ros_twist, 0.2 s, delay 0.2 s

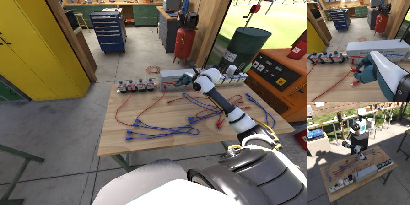R 525 -388 185, 32 55 -77, 85 -53 -3, 2, tips 16 35 124, 16 58 125, 7 45 63, -10 42 57, -22 41 52. Base. Head -22 48. Camera 70 -36 635, 61 -25 -75, -37 -93 0

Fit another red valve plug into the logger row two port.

twist: {linear: {x: 0.029, y: 0.094, z: -0.059}, angular: {x: 0.04, y: 0.01, z: -0.87}}
gripper: {position: 0.000}
thumb: {thumb_x: 0.005, thumb_y: 0.017, thumb_z: -0.006}
index: {index_x: 0.005, index_y: -0.020, index_z: -0.005}
middle: {middle_x: 0.000, middle_y: 0.000, middle_z: 0.000}
ring: {ring_x: 0.000, ring_y: 0.005, ring_z: -0.001}
little: {little_x: 0.000, little_y: 0.000, little_z: 0.000}
cmd_vel: {linear: {x: 0.000, y: 0.000}, angular: {z: 0.00}}
head: {pan: 0.00, tilt: 0.00}
